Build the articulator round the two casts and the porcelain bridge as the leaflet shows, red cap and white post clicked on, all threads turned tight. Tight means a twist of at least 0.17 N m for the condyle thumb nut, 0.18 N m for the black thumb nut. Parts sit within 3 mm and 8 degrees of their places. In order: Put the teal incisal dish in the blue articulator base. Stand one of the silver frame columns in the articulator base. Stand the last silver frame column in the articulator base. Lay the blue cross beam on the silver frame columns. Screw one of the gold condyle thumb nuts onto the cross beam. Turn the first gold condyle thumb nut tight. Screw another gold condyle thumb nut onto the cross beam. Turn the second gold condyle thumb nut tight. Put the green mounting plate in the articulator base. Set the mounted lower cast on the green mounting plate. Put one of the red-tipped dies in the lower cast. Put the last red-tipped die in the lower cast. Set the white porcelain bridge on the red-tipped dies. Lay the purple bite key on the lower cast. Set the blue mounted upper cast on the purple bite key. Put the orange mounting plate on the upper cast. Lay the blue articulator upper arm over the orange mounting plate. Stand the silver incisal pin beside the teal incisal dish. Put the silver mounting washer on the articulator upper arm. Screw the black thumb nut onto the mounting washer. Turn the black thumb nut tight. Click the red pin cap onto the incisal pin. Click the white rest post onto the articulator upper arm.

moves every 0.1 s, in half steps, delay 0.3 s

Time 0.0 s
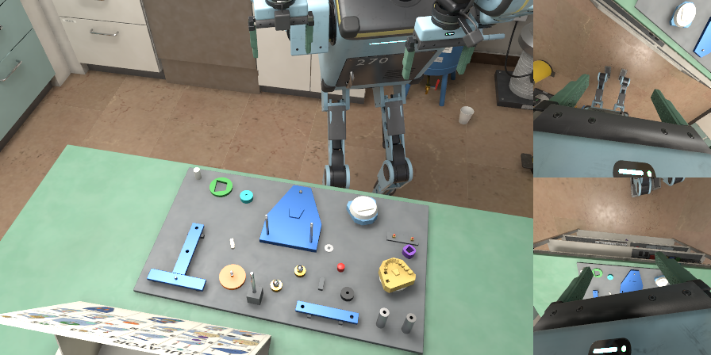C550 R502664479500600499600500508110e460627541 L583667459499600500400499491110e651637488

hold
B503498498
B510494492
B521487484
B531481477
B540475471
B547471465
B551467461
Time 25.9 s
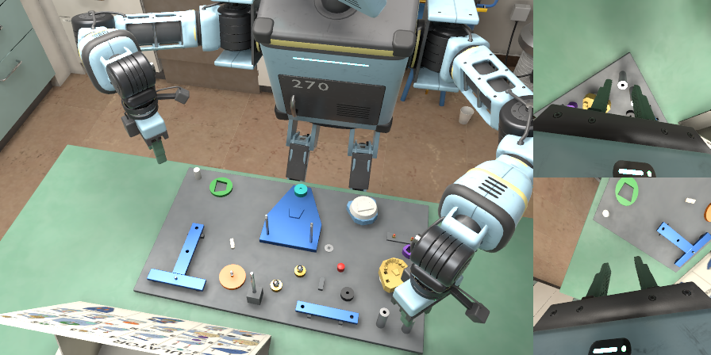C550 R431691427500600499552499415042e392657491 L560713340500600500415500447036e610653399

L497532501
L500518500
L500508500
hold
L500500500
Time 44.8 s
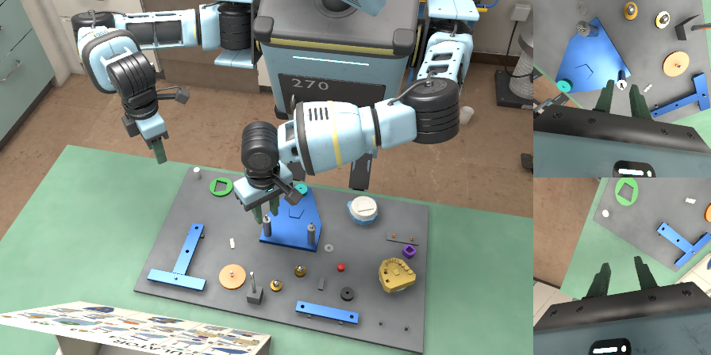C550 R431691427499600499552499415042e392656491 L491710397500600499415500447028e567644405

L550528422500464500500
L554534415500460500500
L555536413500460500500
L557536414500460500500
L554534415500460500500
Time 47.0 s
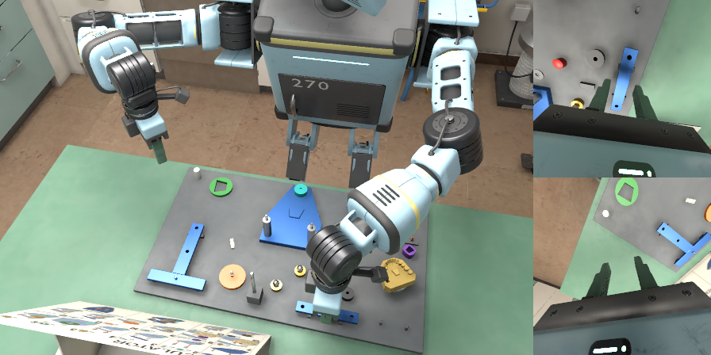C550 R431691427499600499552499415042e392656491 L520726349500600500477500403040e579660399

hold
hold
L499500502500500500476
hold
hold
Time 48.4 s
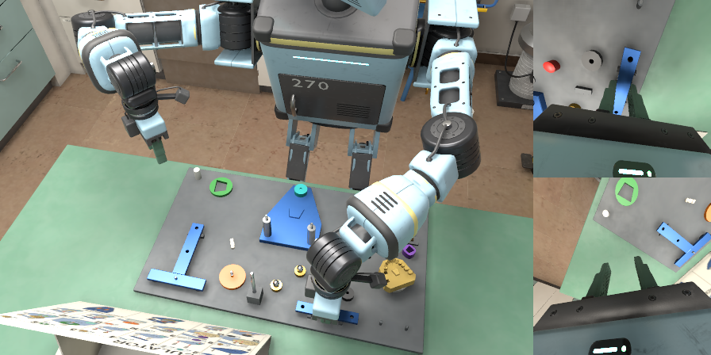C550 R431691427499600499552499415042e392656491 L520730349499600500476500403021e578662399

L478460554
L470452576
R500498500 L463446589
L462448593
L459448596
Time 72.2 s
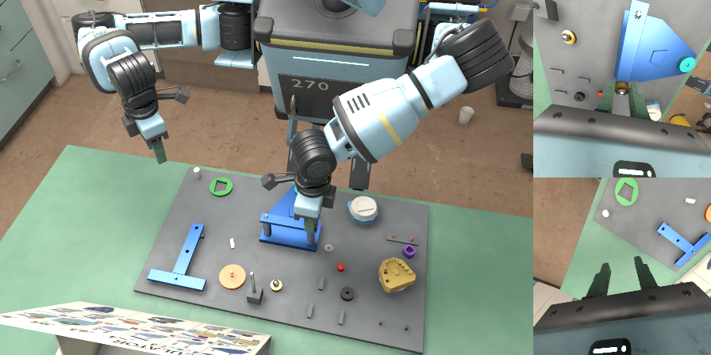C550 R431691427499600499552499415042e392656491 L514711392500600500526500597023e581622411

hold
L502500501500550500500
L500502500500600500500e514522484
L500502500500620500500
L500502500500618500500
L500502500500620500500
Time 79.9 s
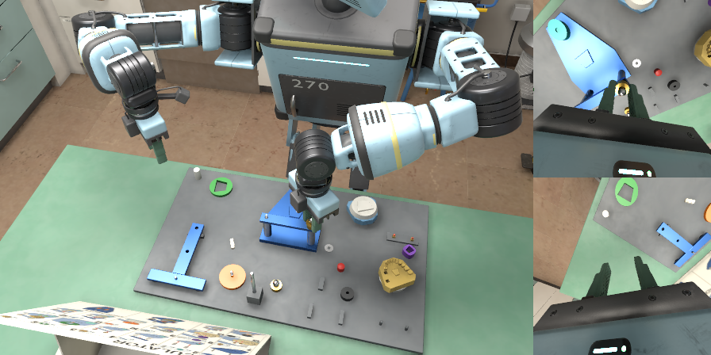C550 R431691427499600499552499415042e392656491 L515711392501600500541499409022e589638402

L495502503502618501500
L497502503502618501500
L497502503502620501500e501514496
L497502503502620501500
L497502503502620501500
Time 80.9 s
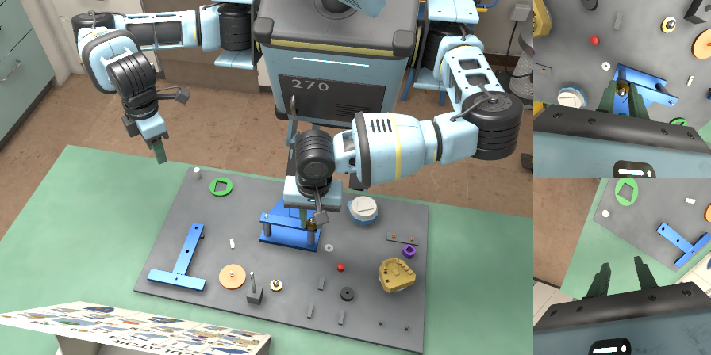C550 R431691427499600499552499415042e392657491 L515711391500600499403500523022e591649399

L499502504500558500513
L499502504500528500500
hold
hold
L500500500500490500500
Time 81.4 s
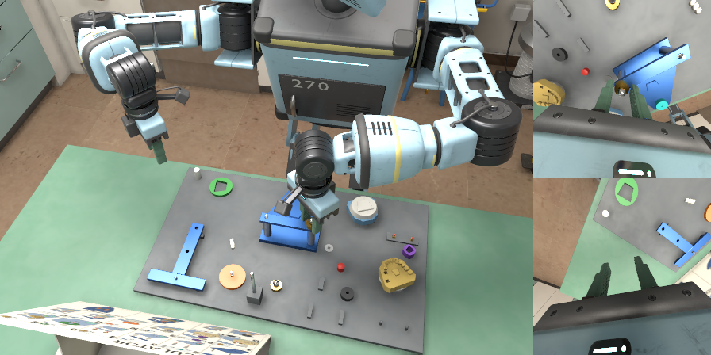C550 R431691427499600499552499415042e392656491 L514711392500600500448500586035e592652398

L500500500500450500500e499490502
L500498500500406500500
L500498500500384500500e499482504
L500498500500382500500
L500500500500380500500
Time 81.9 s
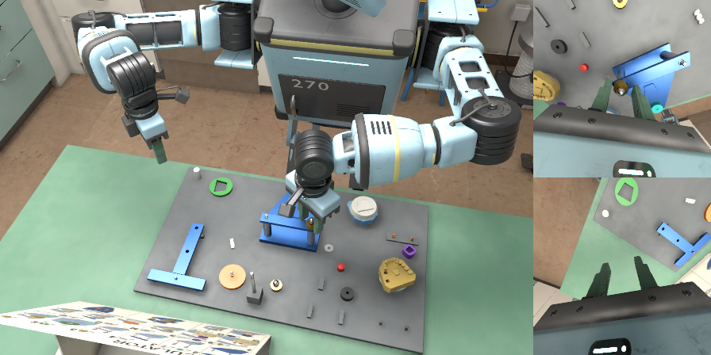C550 R431691427499600499552499415042e392656491 L514711392500600500429500571035e591652398

L500502500500380500500e499484504
L500498500500380500500
L500498500500382500500
L500500500500380500500e496480505
L501500498499380502500
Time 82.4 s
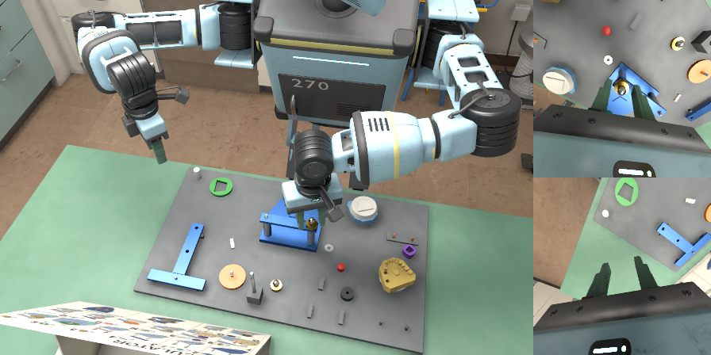C550 R431691427499600499552499415042e392656491 L514711392500600500405500469035e591647399

L500500500499382502500
L500498500500380500500
L500500500500380500500e494476506
L500500500500382500500
L500500500500380500500
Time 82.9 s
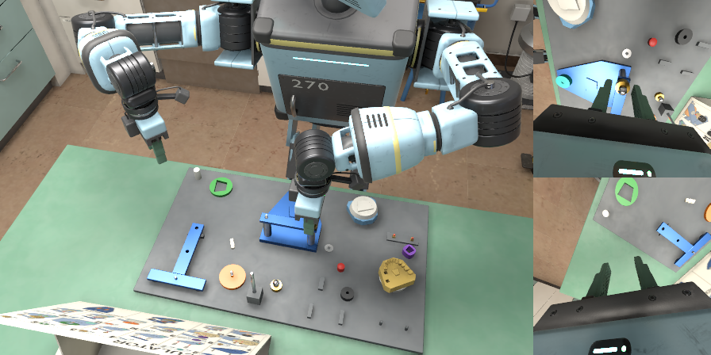C550 R431691427499600499552499415042e392656491 L514711392500600500486500401035e590643400

L500500500500380500500e490472511
L500500500500382500500
L500500500500380500500
L500498500500380500500
L502500501501380498500e486468516
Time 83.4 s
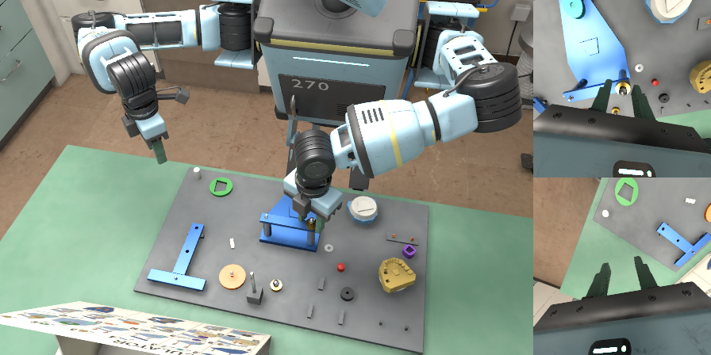C550 R431691427499600499552499415042e392656491 L514711392500600500583500444035e588636403

L500500500500380500500
L498498499498380499500
L500500500500382500500
L500500500500386500500
L500500500500412500500
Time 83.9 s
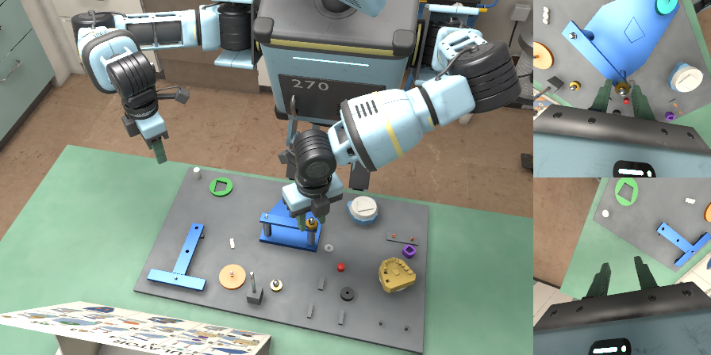C550 R431691427499600499552499415042e392656491 L514711392500600500587500549035e585629407

L500498500500444500465
L500500500500472500500
hold
hold
hold
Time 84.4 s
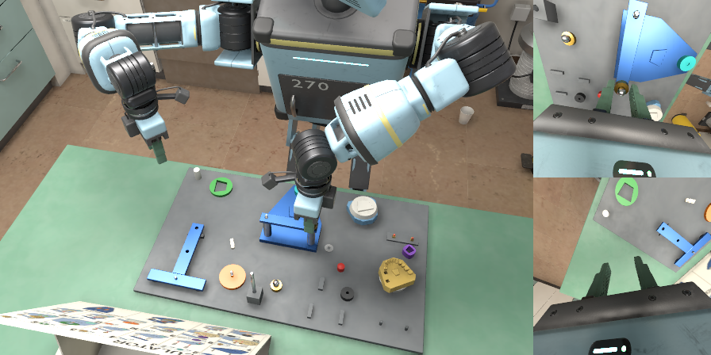C550 R431691427499600499552499415042e392656491 L514711392500600500526500597023e581623410

hold
L500502500500550500500
L500502500500598500500
L500502500500616500500
L500502500500618500500e513530481
L500502500500620500500
L498502499502618501500
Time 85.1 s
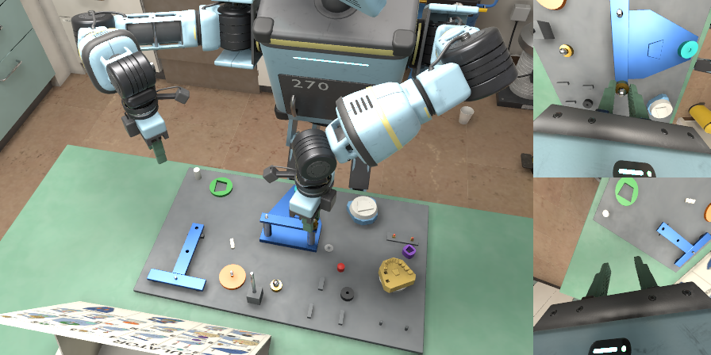C550 R431691427499600499552499415042e392656491 L514711392500600500556500583022e583625409

L498502499502618501500
L498502499500618500500e510524489
L498502499500618500500
L496502499500616500500
L496502499500618500500
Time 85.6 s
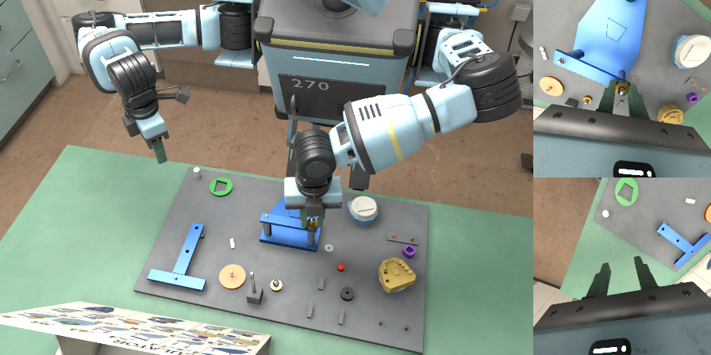C550 R431691427499600499552499415042e392656491 L515711392500600500599500489022e587633404

L496502501502614501500e505522491
L496502501501596503500
L496502501501578503500
L496502501501570503500
L495502503502566501500
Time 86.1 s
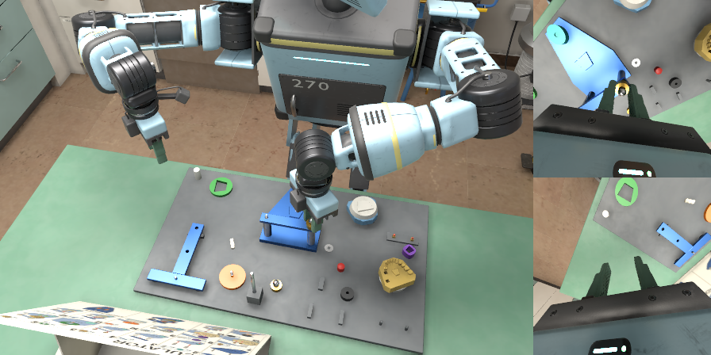C550 R431691427499600499552499415042e392656491 L515711392501600500537500407022e589639402

L495502503500566500500
L495502503502566501500
L495502503502564501500e501508498
L495502503501562503500
L495502503501554503500
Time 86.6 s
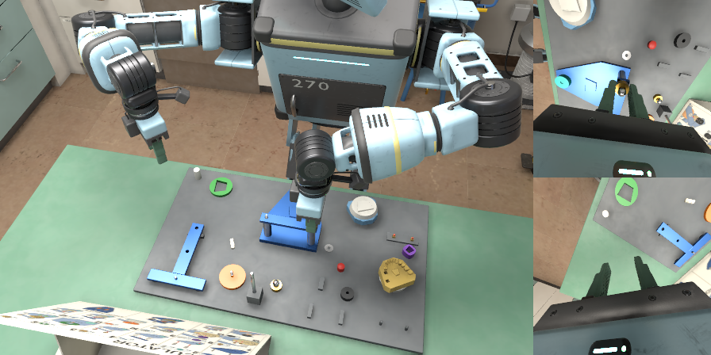C550 R431691427499600499552499415042e392656491 L515711391501600499471500404022e590643400

L497502503502540501500
L497502503502534501500
L496502505502532501500
L496502505500532500500
L496502505500534500500
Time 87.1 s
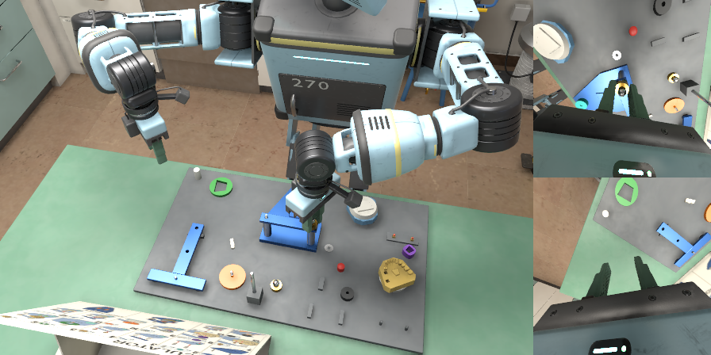C550 R431691427499600499552499415042e392656491 L515711391500600500428500431022e591645400

L496502505502534501500
L496502505502534501500
L496502505502532501500
L496502505502532501500
L498502506502534501500e498500499
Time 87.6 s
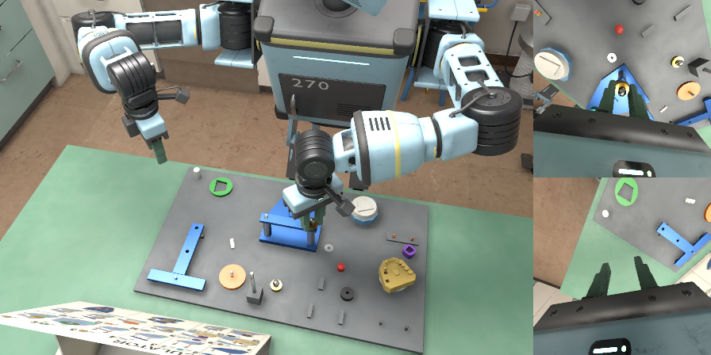C550 R431691427499600499552499415042e392656491 L515711391500600499410500456022e591647399

L498502506502534501500
L498502506502534501500
L498502506502532501500
L498502506502524501500
L499502504502516501500
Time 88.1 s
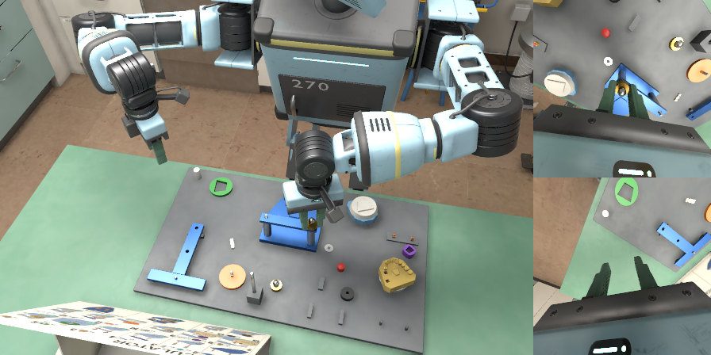C550 R431691427500600499552499415042e392657491 L515711391500600500401500484022e591648399

L500500500500496500500
hold
hold
hold
hold
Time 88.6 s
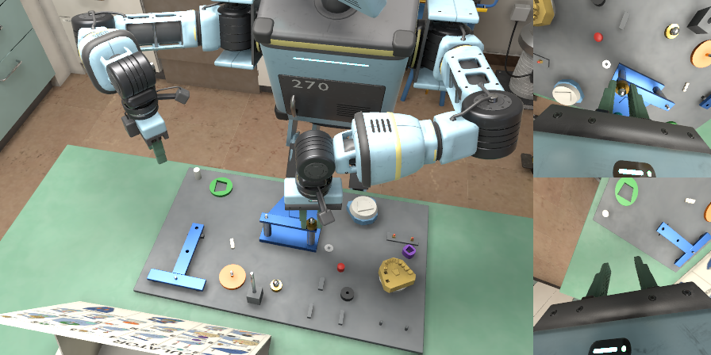C550 R431691427499600499552499415042e392657491 L515711391500600500400500500022e591648399

L499500502500516500500
L499500504500530500500
L499500504500524500500
hold
hold
L499500504500504500512
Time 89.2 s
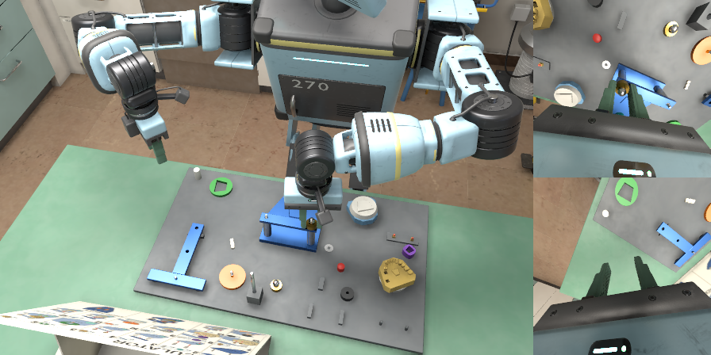C550 R431691427499600499552499415042e392657491 L515711391500600499400500508022e591649399

hold
hold
hold
R501500498
R510504491500496500500 L501494498
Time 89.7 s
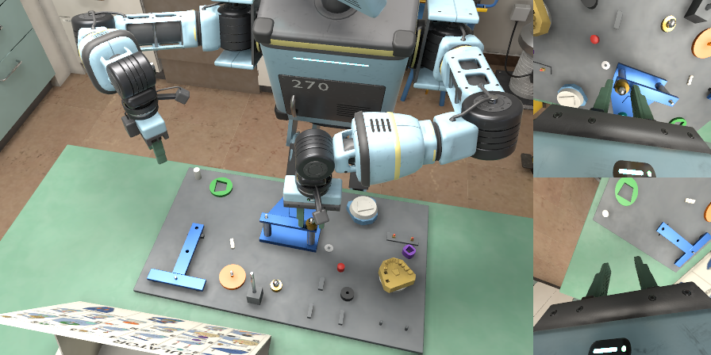C550 R431691427499600499552499415042e392657491 L514711392500600499401500512034e591649399

R521508482500492500500 L500488500
R537516466500488500500 L500476500
R551524450500482500500 L503466499
R564530437500478500500 L509466499
R572532431500476500500 L522472499
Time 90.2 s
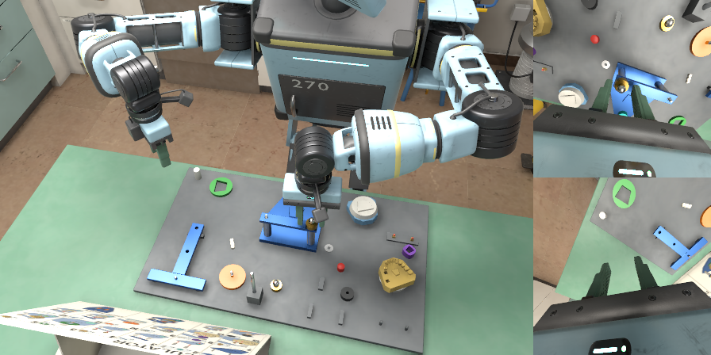C550 R434692424500600499555499417042e393656489 L514709392500600499401500513034e591648399

R572532431500476500500e544500414 L544476500
R574532430500474500500e546498421 L570478500
R574532430498474499500 L589480500
R572532431498474499500 L599484502e594490515
R572532430498474499500 L603484501
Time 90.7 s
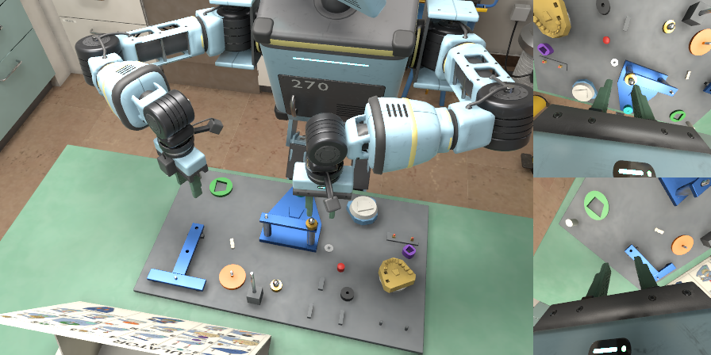C550 R452700407499600500572500430042e401657468 L521701392500600499401500513034e597645400

R572532431499476502500 L603484501
R572534431500476500500 L603484501
R572532430498474499500 L603484501
R572532430498474499500 L603482501e588504545
R572532431498474499500 L601482501e584504550
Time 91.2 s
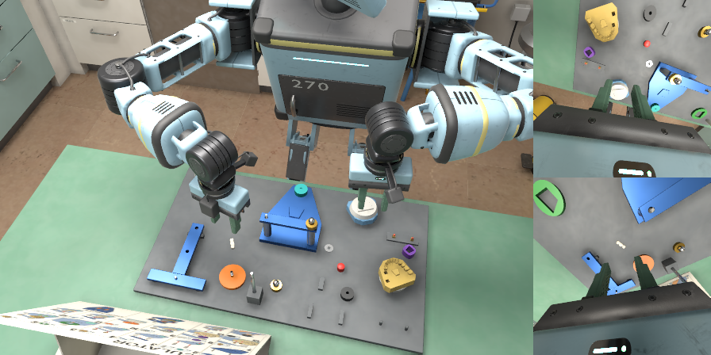C550 R471709388499600500586501449042e418659447 L548697392499600499401500513034e622643404

R566530436498476499500 L594486502503500499500e576510549
R559526444497480501500 L584488501
R541520459499486502500 L559492499
R526512473500490500500 L538492500
R511506487 L516496501
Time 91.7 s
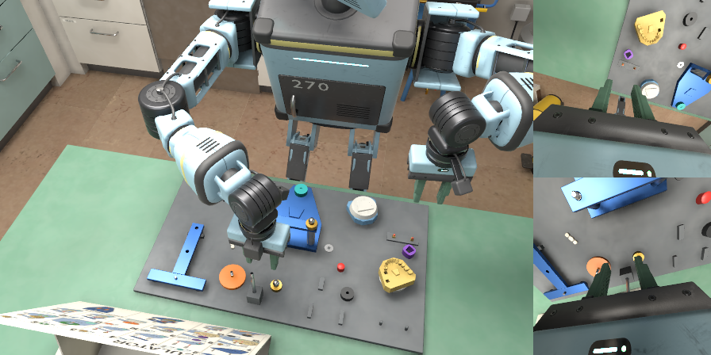C550 R490717370500600499595500470042e441664432 L575692392499600500401499513034e646645417

hold
R498500499
hold
hold
R501512498
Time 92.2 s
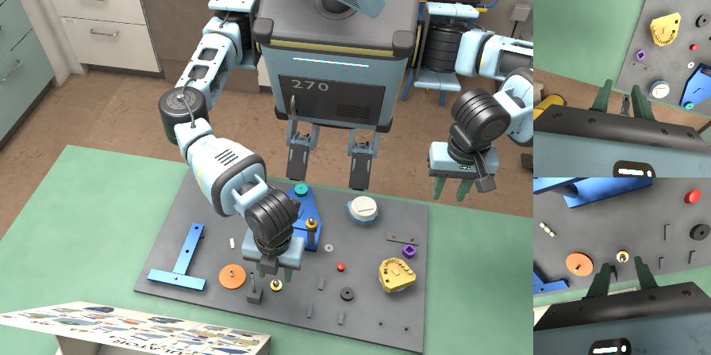C550 R495719365499600499597500476042e451666429 L582691392500600500401500513034e653647422

R501526498498500499500
R501542498
R499548497
R500540500
R500524500
hold
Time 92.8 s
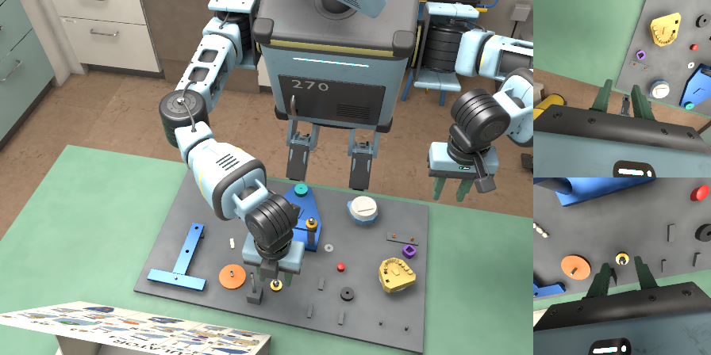C550 R495724365500600499597500476042e451668429 L582691392500600500401500513034e652647422

hold
R501500498500500500460
R501500498500500500460
R500500500500500500466
hold
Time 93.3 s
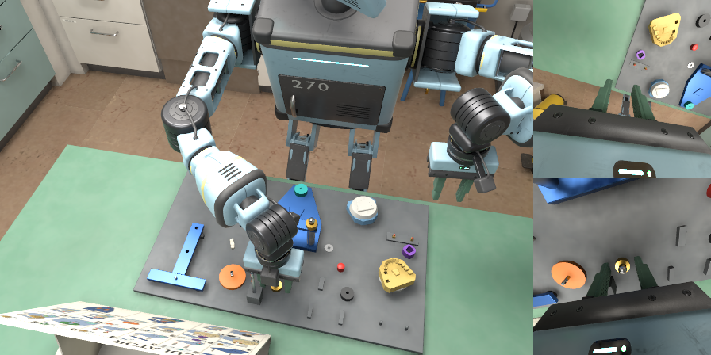C550 R495730365500600499597500476042e451671429 L582691392500600500401500513034e652647422

hold
hold
R500494500
R500486500
R500472500
R499462502
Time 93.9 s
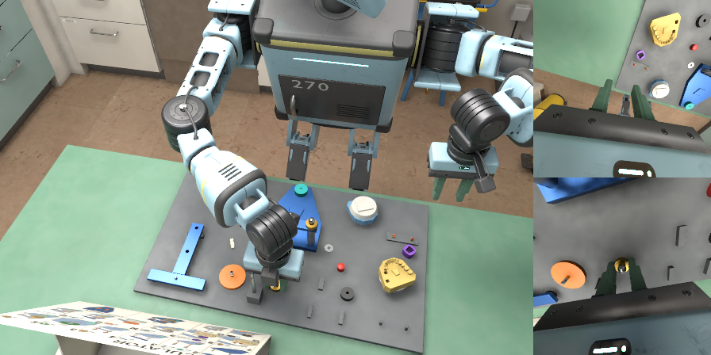C550 R495730365500600498597500476022e451671429 L582691392500600500401500513034e652647422

R499456510500496500500
R498454525500494500500
R494448549500490500500
R490444568500484500500 L500500500
R487446582502480501500
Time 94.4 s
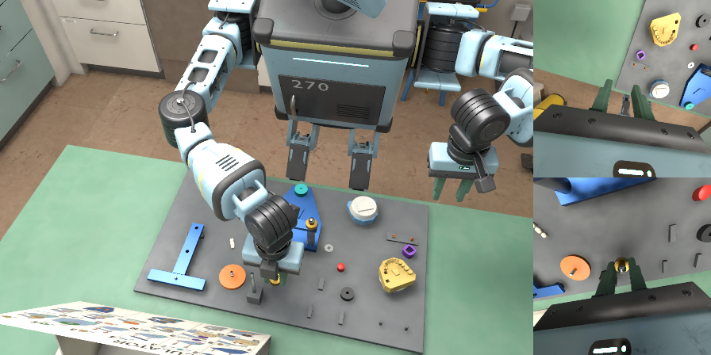C550 R495722366500600498597500477022e450667429 L582691392500600500401500513034e652647422

R489450589502480501500
R489462587503482499500e445476532
R489478575503484499500
R492494554502488501500
R495504532502492501500
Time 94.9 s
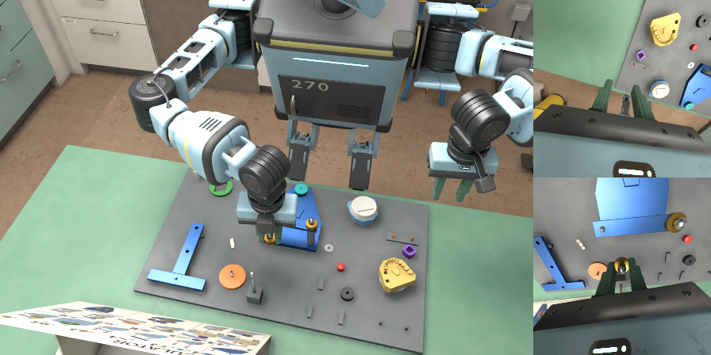C550 R493709384499600498600501491022e435660435 L582691392500600500401500513034e652648422

R499502515
hold
hold
hold
hold
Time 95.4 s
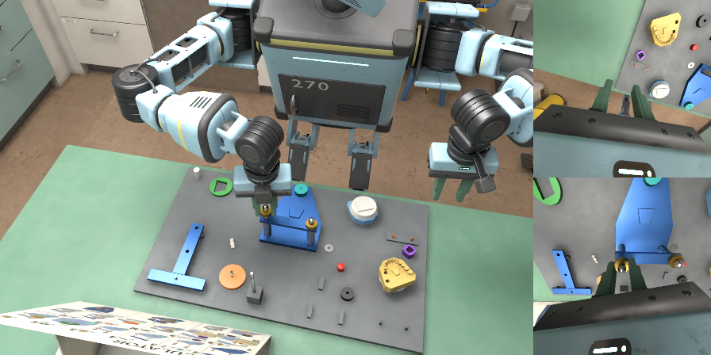C550 R491706397500600499600500501022e427659440 L582691392500600500401500513034e652647422

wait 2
R500504500
R498508499498498499500
R498510499
R498510499
R500510500
R500508500
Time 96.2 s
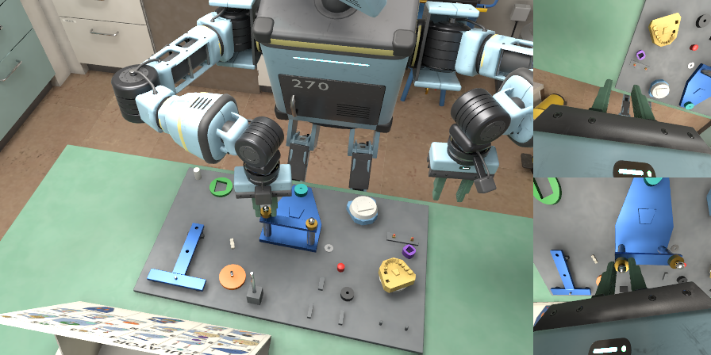C550 R491707397500600498600500502022e427659440 L582691392500600500401500513034e652647422

R500506500
R500508500
R500508500
R500508500
R500500500
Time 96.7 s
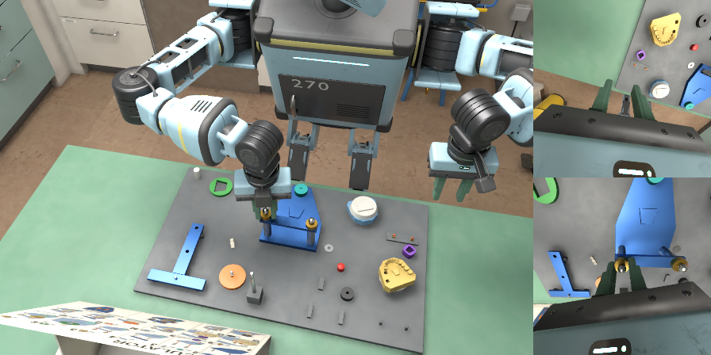C550 R491710397500600498600500502022e426660440 L582691392500600500401500513034e652647422

hold
hold
hold
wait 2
R500500500500548500500
R500502500501596498500
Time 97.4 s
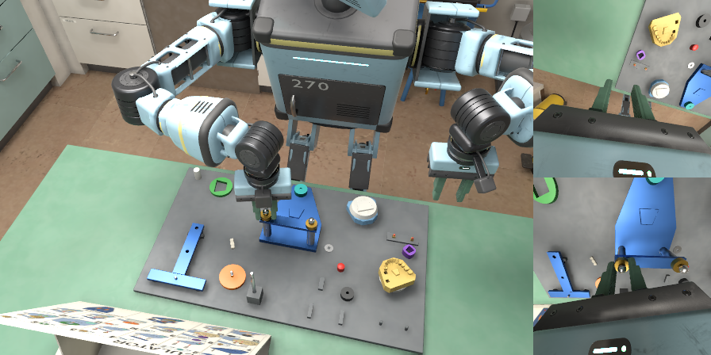C550 R491710397500600498600500502022e426661440 L582691392500600500401500513034e652647422

R500502500501614498500
R500502500501614498500
R500502500501614498500e503492499
R500502500501616498500
R500502500501616498500
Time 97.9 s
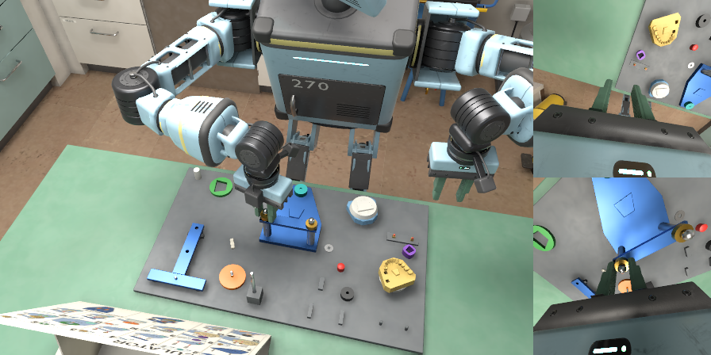C550 R490710397499600498580499440022e426661440 L582691392500600500401500513034e652647422

R500502500501614498500
R500502500501616498500
R500502500501616498500e499492502
R503502499501616498500
R503502499501614498500
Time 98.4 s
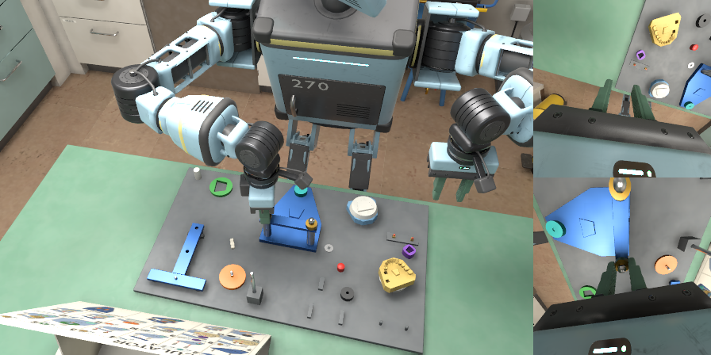C550 R490710397499600498486498401022e426659440 L582691392500600500401500513034e652647422

R503502499501614498500
R503502499501616498500e500492500
R501502498501616498500
R501502498501614498500
R501502498501616498500
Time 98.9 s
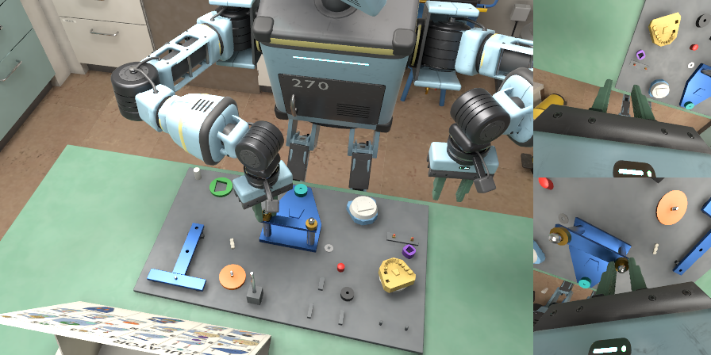C550 R490710397499600499406499466022e427658441 L582691392500600500401500513034e652647422

R501502498501614498500
R501502498501616498500e502488501
R501502498501616498500
R501502498501614498500
R501502498501610498500
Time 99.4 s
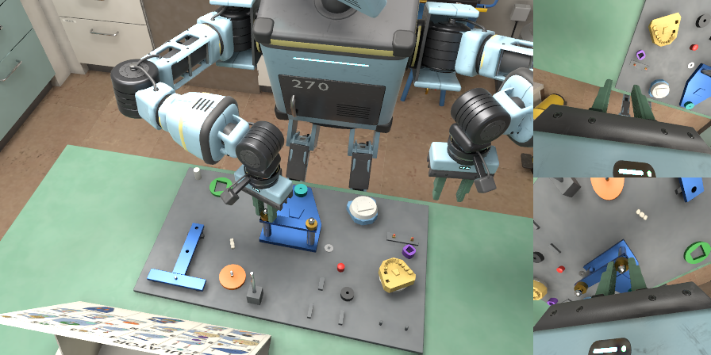C550 R491710397500600499425501566022e427656441 L582691392500600500401500513034e652647422

R501502498500586500500
R501502498500556500513
R501502498500528500500
hold
hold
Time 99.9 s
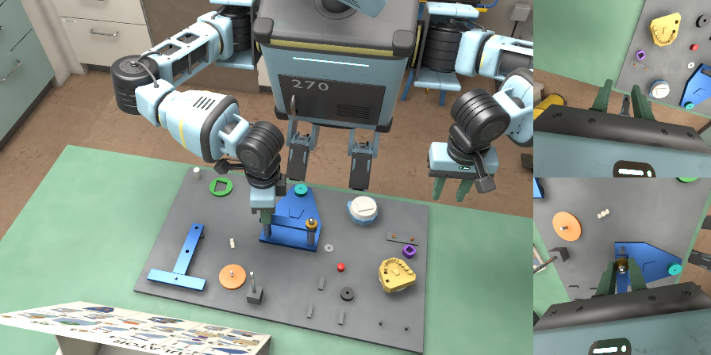C550 R491710397500600498507502600022e427654441 L582691392500600500401500513034e652647422

R499498502500490500500
R499498502500450500500
R498498499500406500500
R498500499500384500500e497504501
R500500500500382500500
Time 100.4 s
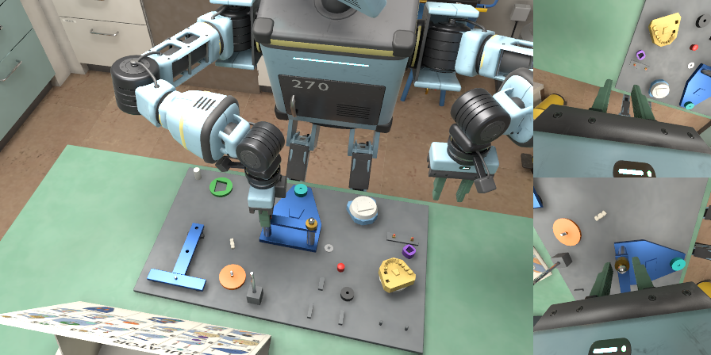C550 R491710397500600498507502600035e427654441 L582691392500600500401500513034e652647422

R500500500497382501500
R500500500497380501500
R500500500500380500500
R500500500500380500500e500502500
R500500500499382502500
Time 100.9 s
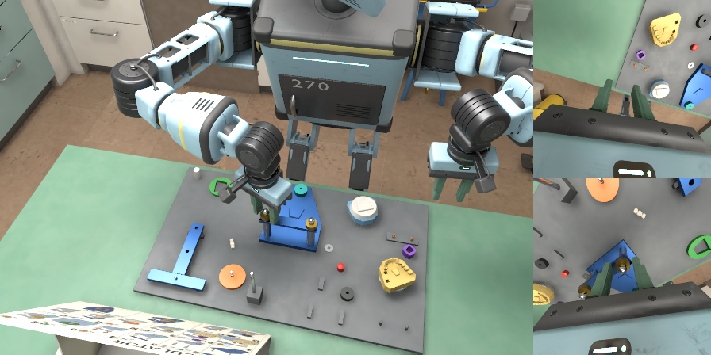C550 R491710397500600498416501555035e427656441 L582691392500600500401500513034e652647422

R500500500497380501500
R500500500500382500500
R498500499500382500500
R500500500499382502500
R500500500499382502500e500502500
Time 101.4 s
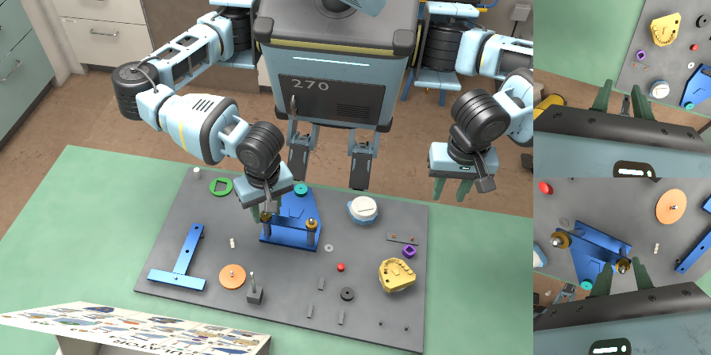C550 R491710397500600498414499449035e427657440 L582691392500600500401500513034e652647422

R502500501500380500500
R500500500500378500500
R500502500500380500500
R500500500498380499500e497502501
R500500500497382501500
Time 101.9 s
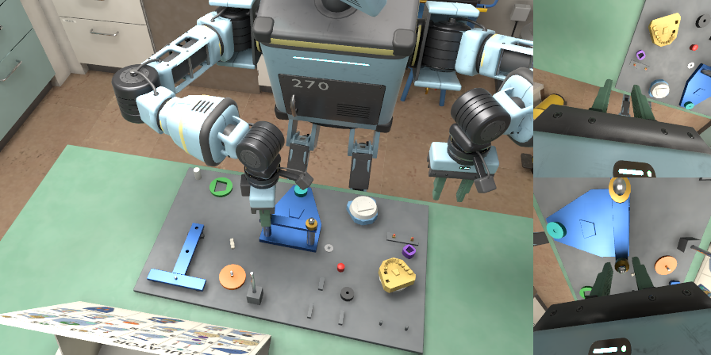C550 R491710397500600499507499400035e427659440 L582691392500600500401500513034e652647422

R500500500499380502500
R500500500499380502500
R500500500500380500500
R500500500500380500500e500500500
R500500500499386502500
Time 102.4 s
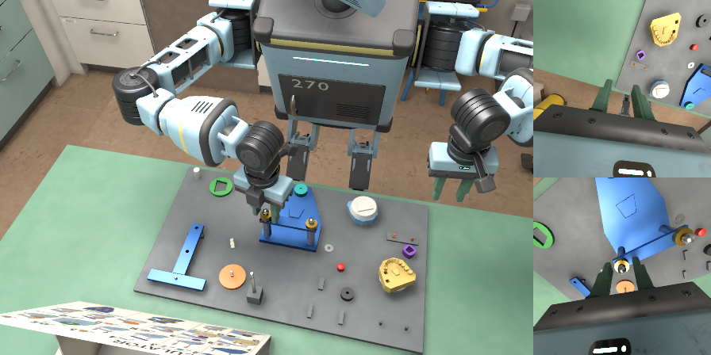C550 R491710397500600498593500463035e426661440 L582691392500600500401500513034e652647422

R500500500499412502500
R500500500500444500465
R500500500500474500500
hold
hold
